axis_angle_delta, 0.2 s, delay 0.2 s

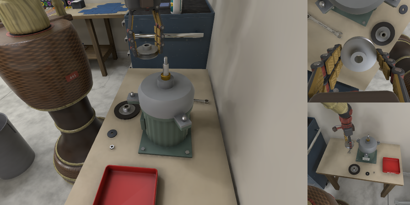R 561 105 967, 0 0 -100, -59 -81 0, 69. Camera 881 -316 1191, -45 60 -66, 83 55 -6

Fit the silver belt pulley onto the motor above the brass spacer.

position: 5.9 -4.4 6.4; rotation: -0.86 -0.50 -0.07 0.3; gripper: 6.4
